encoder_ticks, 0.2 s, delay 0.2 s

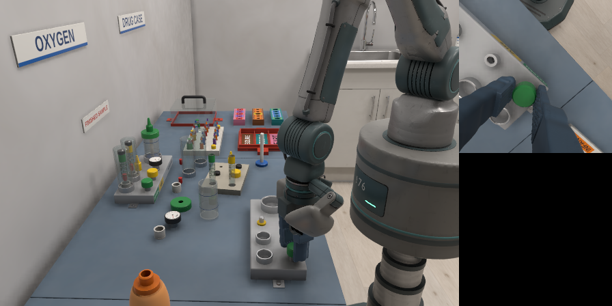R joints -25 40 120 1 20 14, 442 195 58, -1 0 -100, -18 98 0, 30. Torso joints 239. Base. Camera 722 763 549, -22 -89 -40, -97 24 -2
1763,2508,3414,2059,2277,2205,30,239,0,0,2048

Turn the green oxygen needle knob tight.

1778,2515,3395,2058,2285,2831,27,239,0,0,2048
